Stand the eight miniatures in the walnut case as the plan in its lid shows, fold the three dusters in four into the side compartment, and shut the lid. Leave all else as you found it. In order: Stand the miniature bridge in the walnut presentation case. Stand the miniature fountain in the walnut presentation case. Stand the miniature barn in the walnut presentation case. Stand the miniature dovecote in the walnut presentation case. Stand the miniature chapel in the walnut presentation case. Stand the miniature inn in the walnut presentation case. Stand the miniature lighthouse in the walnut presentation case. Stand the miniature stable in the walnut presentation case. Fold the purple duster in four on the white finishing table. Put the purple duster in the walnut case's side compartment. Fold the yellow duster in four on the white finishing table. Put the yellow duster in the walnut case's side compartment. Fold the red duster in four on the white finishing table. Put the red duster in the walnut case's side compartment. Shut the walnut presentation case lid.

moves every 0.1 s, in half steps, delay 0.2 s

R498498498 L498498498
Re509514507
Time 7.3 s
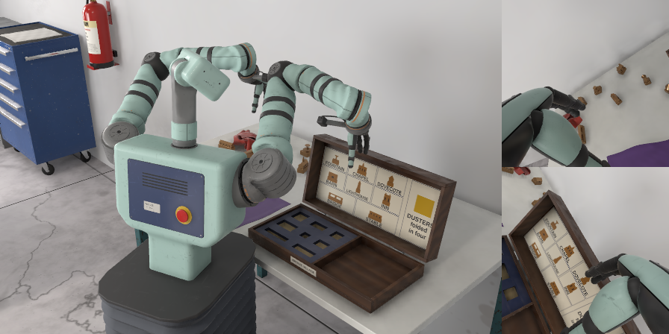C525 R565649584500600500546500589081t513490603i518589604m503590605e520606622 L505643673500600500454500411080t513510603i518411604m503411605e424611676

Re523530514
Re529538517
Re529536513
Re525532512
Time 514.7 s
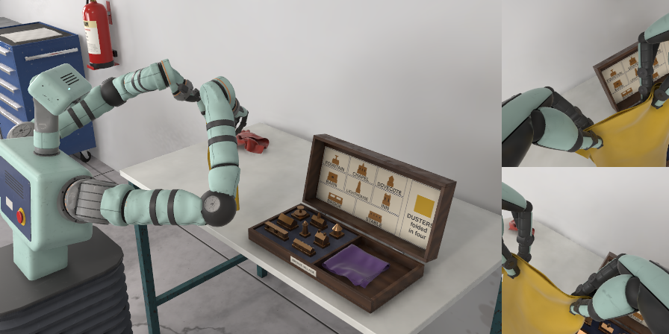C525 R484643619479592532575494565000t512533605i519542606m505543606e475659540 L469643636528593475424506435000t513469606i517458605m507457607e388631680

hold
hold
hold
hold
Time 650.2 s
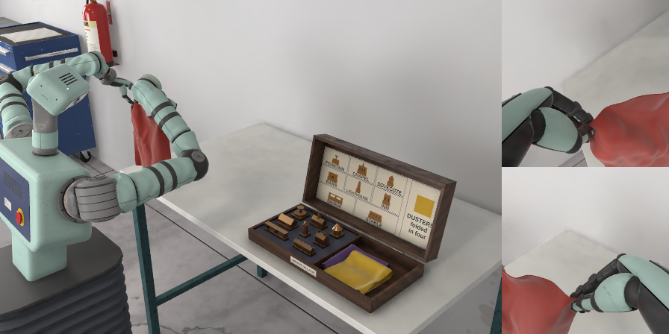C525 R424660690474590535576496565000t512537605i519542605m503540606e454665610 L391660730520597483425504434000t513455600i519453605m504456605e293633707

R500496498
hold
hold
hold
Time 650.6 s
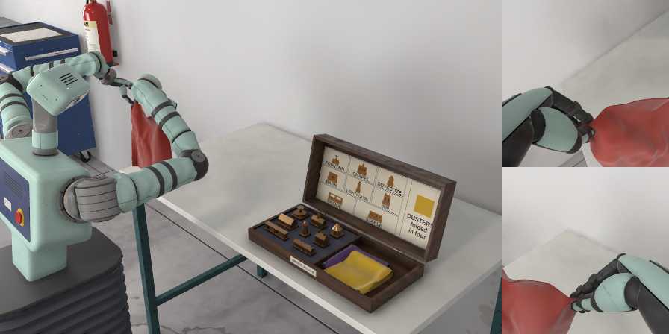C525 R425660690474590535576497565000t512537605i519542605m503540606e454665610 L391660730520597483425504434000t513455600i519453605m504456605e293633707

hold
hold
hold
hold
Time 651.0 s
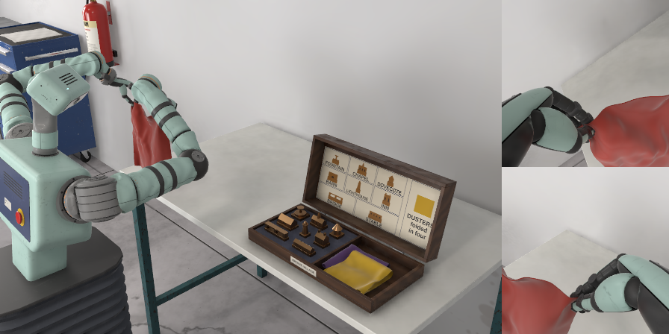C525 R425660690474590535576496565000t512537605i519542605m503540606e454665610 L391660730520597483425504434000t513455600i519453605m504456605e293633707

hold
hold
hold
hold
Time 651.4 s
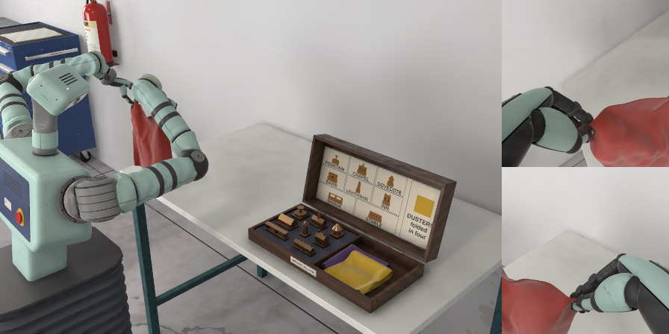C525 R425660690474590535576496565000t512537605i519542605m503540606e454665610 L391660730520597483425504434000t513455600i519453605m504456605e293633707

hold
hold
hold
hold
hold
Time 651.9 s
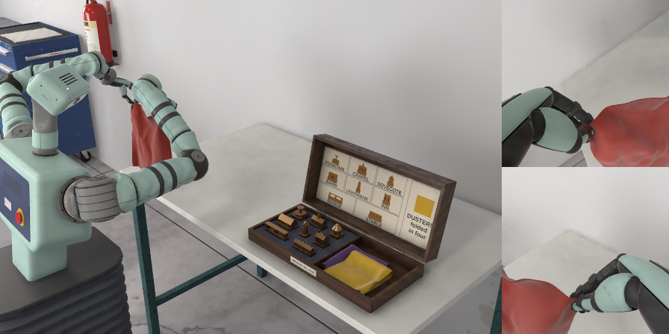C525 R425660690474590535576496565000t512537605i519542605m503540606e454665610 L391660730520597483425504434000t513455600i519453605m504456605e293633707

hold
hold
hold
hold
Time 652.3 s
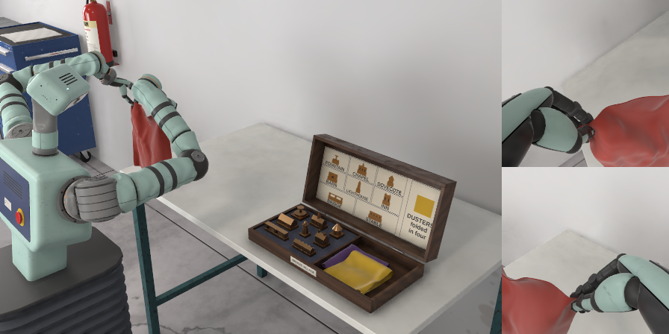C525 R425660690474590535576496565000t512537605i519542605m503540606e454665610 L391660730520597483425504434000t513455600i519453605m504456605e293633707

R497498494 L497498494
R493500489 L493500491
R491504487 L489502489
R487506485 L485504487
R484506480 L482506482
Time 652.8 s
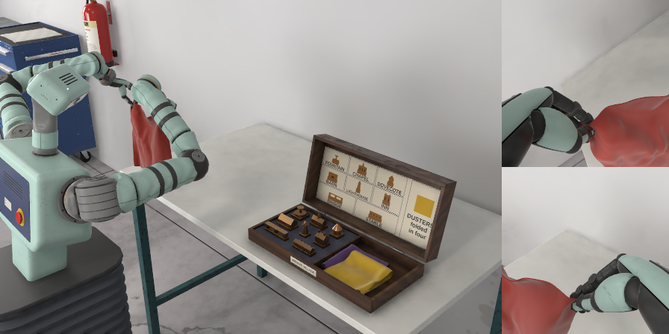C525 R424661690474590535576496565000t512537605i519542605m503540606e455665610 L390661729520597483425504434000t513455600i519453605m504456605e291634707

R482510476e502516496 L480510480500502502500
R480514474502498502500 L476514480
R480518476 L476520480
R482524478 L480524482500500500500
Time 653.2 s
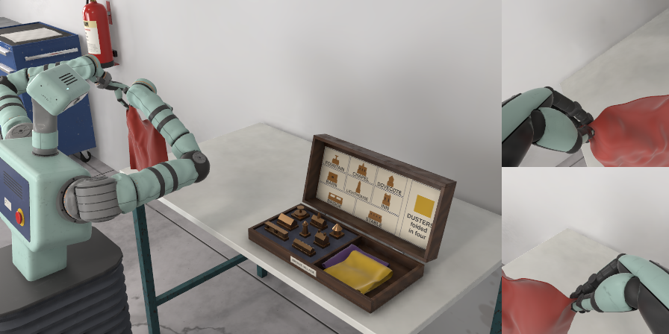C525 R420664686474590535576496565000t512537605i519542605m503540606e455667609 L385663726519597483424503435000t513455600i519453605m504456605e286635705

R486526481 L481526486
R489526483 L485526489
R491526485 L489524491
R493522489 L491520493
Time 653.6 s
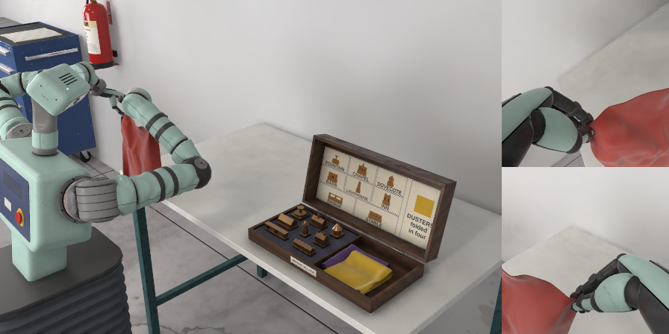C525 R417669682474590536575496565000t512537605i519542605m503540606e457671607 L381670723519597483424503435000t513455600i519453605m504456605e282637702

R495520490 L493518491
R495514491 L495514493
R497510492 L495510493
R497508494 L494508495
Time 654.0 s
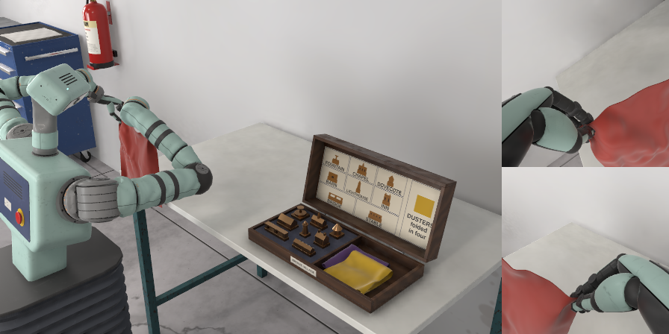C525 R415675680473590536575496566000t512537605i519542605m503540606e457674606 L379675722519597483424503435000t513455600i519453605m504456605e280638701

R499506494 L496506496
hold
hold
hold
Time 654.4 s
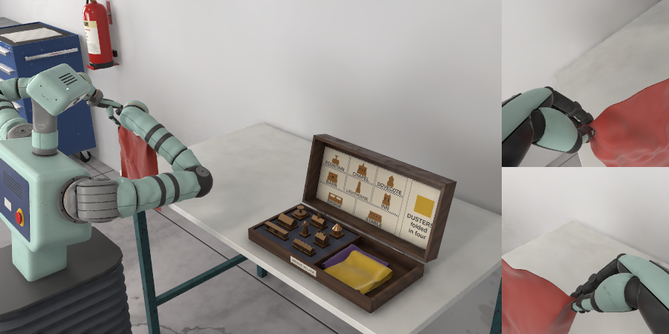C525 R415677679473590535575497566000t512537605i519542605m503540606e457676605 L378677722519597482424503435000t513455600i519453605m504456605e279638700

hold
hold
hold
hold
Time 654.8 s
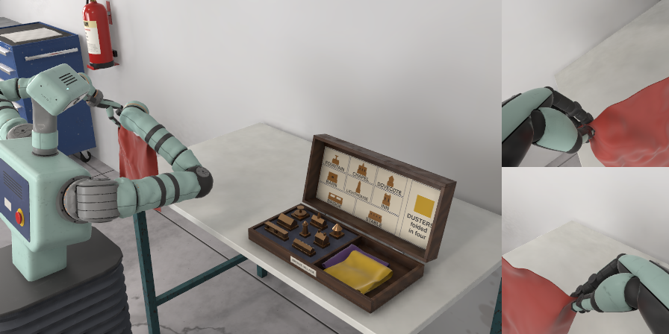C525 R415677679473590535575497566000t512537605i519542605m503540606e457676605 L378677722519597482424503435000t513455600i519453605m504456605e279638700

hold
hold
hold
hold
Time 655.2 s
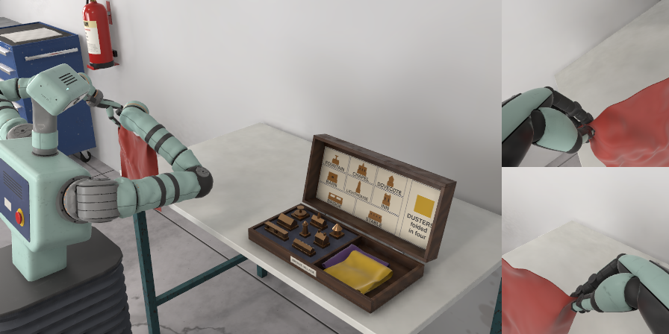C525 R415677679473590535575497566000t512537605i519542605m503540606e457676605 L378677722519597482424503435000t513455600i519453605m504456605e279638700

hold
hold
hold
hold
hold
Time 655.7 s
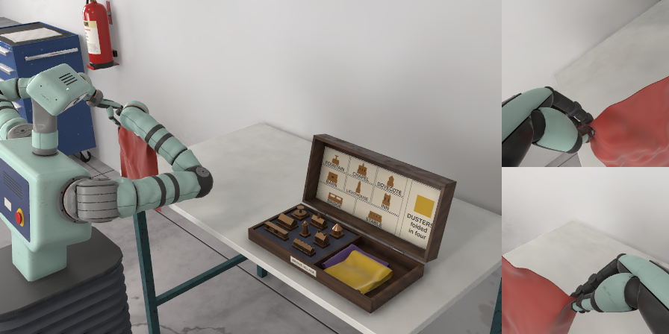C525 R415677679473590535575497566000t512537605i519542605m503540606e457676605 L378677722519597482424503435000t513455600i519453605m504456605e279638700

hold
hold
hold
R502498500 L502498500
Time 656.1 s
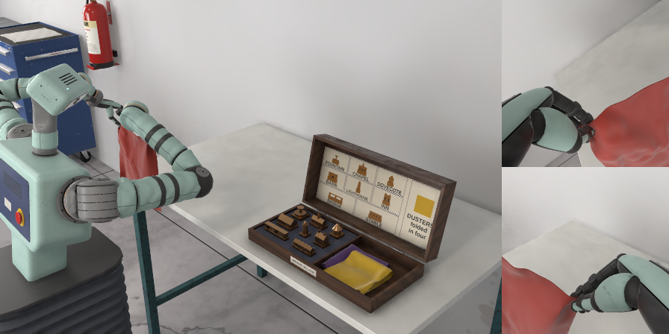C525 R415677679473590535575497566000t512537605i519542605m503540606e457676605 L378677722519597482424503435000t513455600i519453605m504456605e279638700

R504500502 L506500503
R510502505e494514501 L510500505
R513502507e494516499 L513502509
R517506510e494516499 L517504512
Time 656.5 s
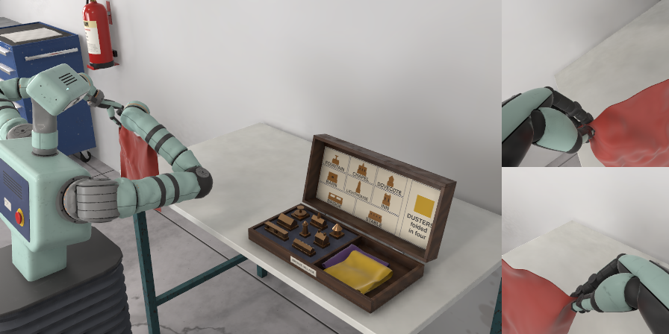C525 R416678681473590535575497566000t512537605i519542605m503540606e457677605 L380678723519597482424503435000t513455600i519453605m504456605e280638701

R521506514 L519506516
R525508516500502498500 L522508518
R528510521 L526510522
R530512521 L528512523
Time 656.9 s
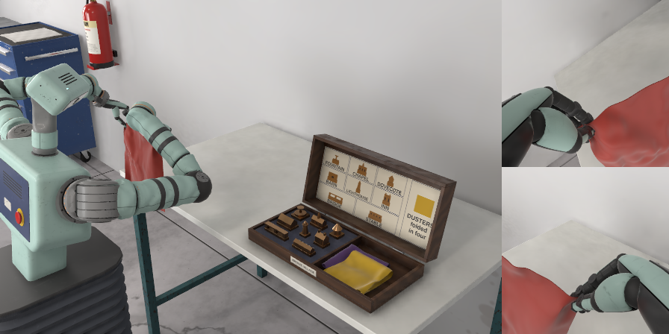C525 R420680684474590535576497565000t512537605i519542605m503540606e456680605 L384680727519597482424503435000t513455600i519453605m504456605e285637704

R530512521t503522491i497485493 L528512523
R528514521t502520492i497486494 L528514523
R528516521 L528516523e535496517
R528518521 L528516523
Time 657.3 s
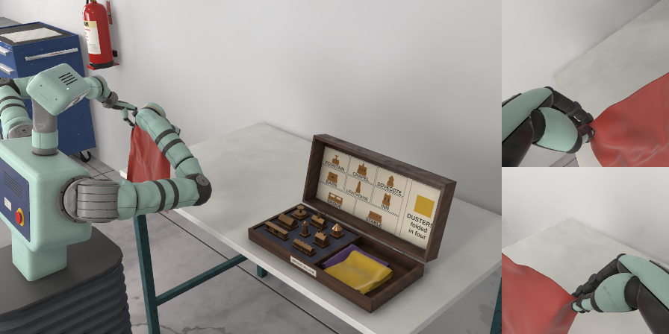C525 R427683690474590535576496565000t512537605i518542605m503540606e456682604 L390683733519597482424503435000t513455600i519453605m504456605e292637708

R528518521 L528516523
R528520521 L526520520
R528520521 L526520520
R528520519 L526520520
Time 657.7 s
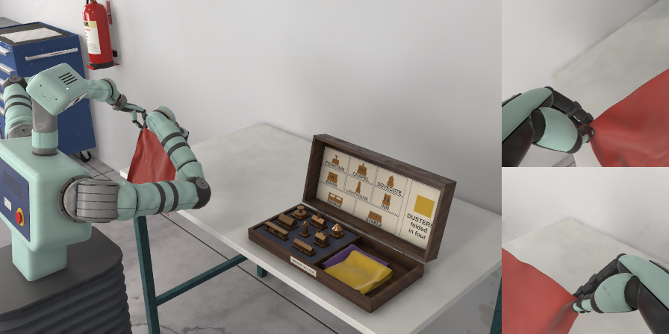C525 R434688695474590535576497565000t512537605i518542605m503540606e455684604 L397688738519597482424503435000t513455600i519453605m504456605e299637712

R526520518t504523490i498484492m501492495 L526520520
R526520518t503520492i498486494m501493496 L526520520
R526520518i498486494 L526520518
R522520518 L522520518
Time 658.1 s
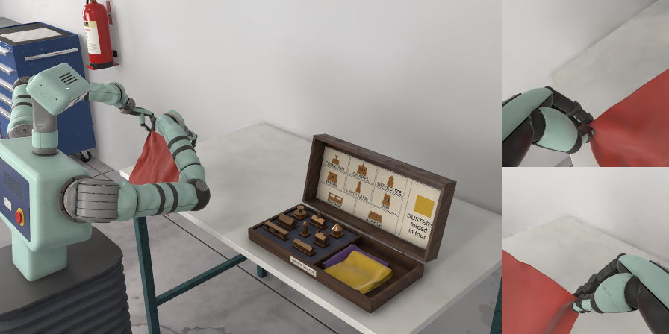C525 R440694700474590535576497565000t512537605i519542606m504540606e454686604 L403693744519597482424503435000t513455600i519453605m504456605e306639715

R521520516 L523518516502500498500
R519518514 L519518514
R517516512 L517516512
R515512509 L515512509
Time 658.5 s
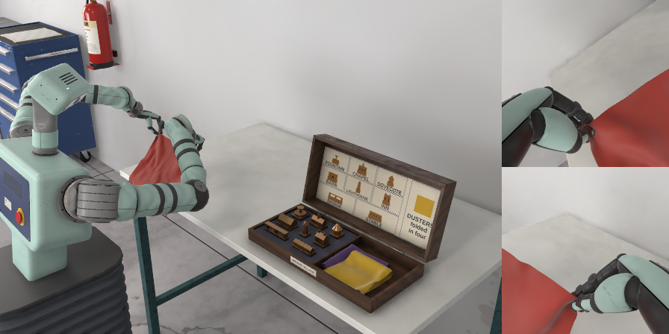C525 R445699705474590535576496565000t513537605i520542605m505540606e453686605 L408699748519597482424503435000t513455600i519453605m504456605e312642717

R513510507 L513510507e526504504
R512508505 L512508505
R510506503 L508506505
R506502503 L506502503
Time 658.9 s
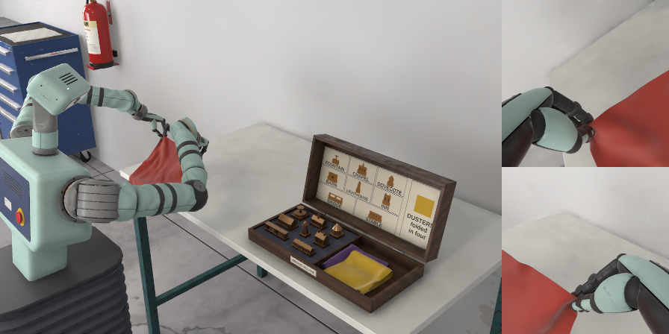C525 R448702707474590535576496565000t513537605i520542605m505540606e453687605 L411702750519597482424504435000t513455600i519453605m504456605e317643718

R502500502 L504500502
R500498500
hold
hold
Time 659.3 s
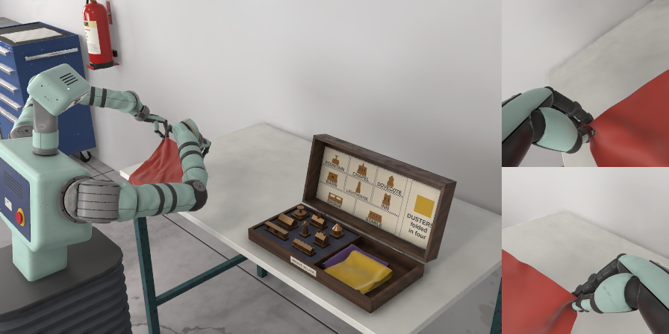C525 R449703708474590535576496565000t513537605i520542605m505540606e452687606 L412703752520597483424504435000t513455600i519453605m504456605e318643718

hold
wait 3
R502498498 L502498498
R506500501 L504500500
R508500503 L508500503502500498500
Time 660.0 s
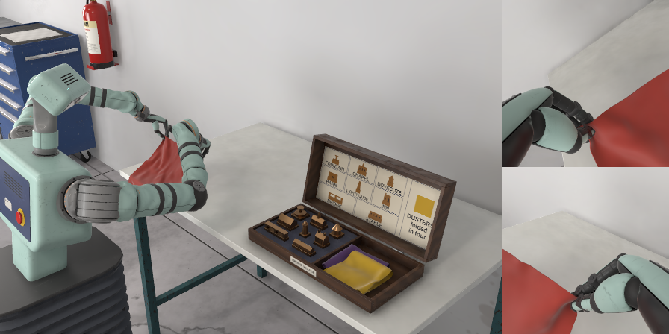C525 R449703708474590535576496565000t513537605i520542605m505540606e452687606 L412703752520597483424504435000t513455600i519453605m504456605e318643718

R512500505502500498500 L512502505
R515502509504500496500 L515502509502500498500
R517504512 L517504512502498498500
R519506514502500498500 L519506514504498496500
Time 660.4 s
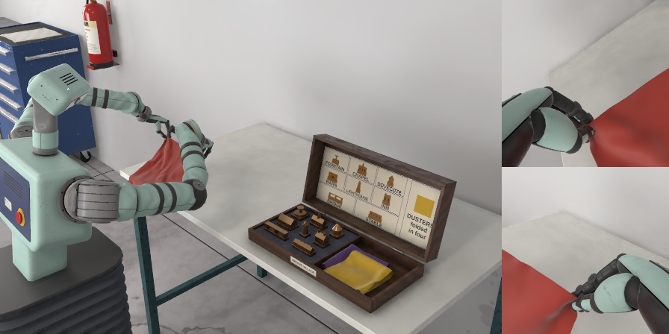C525 R452704710475590536576494565000t513537605i520542605m505540606e452686607 L414704754521596484424505435000t513455600i519453605m504456605e321645719

R523506514504500496500 L521506516504500496500
R523506514504500496500 L521506514504500496500
R521506514504500496500 L521506514504500496500
R519506514504500496500 L519506512504500496500
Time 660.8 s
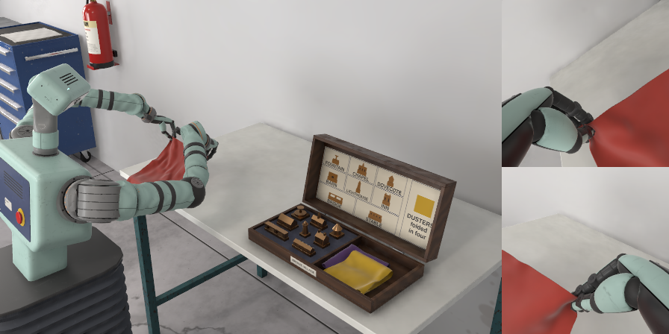C525 R457706714477590538576492565000t513537605i520542605m505540606e450685609 L419706758523596486425508435000t513455600i519453605m504456605e325648719

R517506512504500496500 L517506512504500496500
R515504509 L515504511
R513504507502500496500 L513502509502498496500
R509502507 L512502505
